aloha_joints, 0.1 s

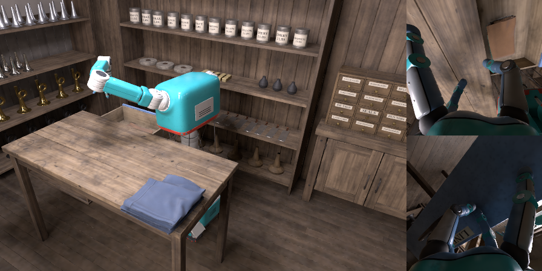R joints 26 46 -48 100 115 -49 -82, 359 -90 704, -10 92 -38, -5 38 93, 0, tips 0 -6 123, 87 0 116, 0 4 123, -88 0 115. L joints 116 82 -92 109 -63 91 -4, 418 309 1019, -1 0 -100, 60 -80 0, 45, tips 0 29 123, 96 0 108, 0 -30 123, -96 0 108. Torso joints 337. Base. Camera -1118 1396 1774, 50 -70 -50, -80 -60 3
[2.026, 1.424, -1.604, 1.905, -1.100, 1.589, -0.071, 0.36, 0.000, 0.029, 0.123, 0.096, 0.000, 0.108, 0.000, -0.030, 0.123, -0.096, 0.000, 0.108, 0.459, 0.796, -0.831, 1.746, 2.001, -0.858, -1.429, 0.00, 0.000, -0.006, 0.123, 0.087, 0.000, 0.116, 0.000, 0.004, 0.123, -0.088, 0.000, 0.115, 0.337, 0.000, 0.000, 0.000]

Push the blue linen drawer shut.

[2.025, 1.424, -1.604, 1.904, -1.100, 1.588, -0.071, 0.36, 0.000, 0.030, 0.123, 0.096, 0.000, 0.108, 0.000, -0.030, 0.123, -0.096, 0.000, 0.109, 0.463, 0.789, -0.835, 1.745, 1.994, -0.853, -1.423, 0.00, 0.000, -0.002, 0.121, 0.086, 0.000, 0.116, 0.000, -0.001, 0.121, -0.090, 0.000, 0.114, 0.337, 0.000, 0.000, 0.001]
